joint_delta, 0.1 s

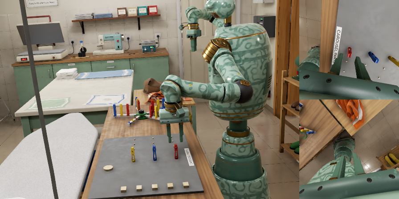R joints 131 45 -91 130 -92 113 -132, 299 -159 328, 0 0 -100, 0 -100 0, 21. L joints 130 136 -105 100 115 -131 -51, 105 661 92, -1 -1 -100, 89 45 -1, 33. Torso joints 368. Base. Camera -371 1798 598, 44 -86 -27, -90 -44 -7

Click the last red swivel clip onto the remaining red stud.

L498502500503495504497500 B500500500
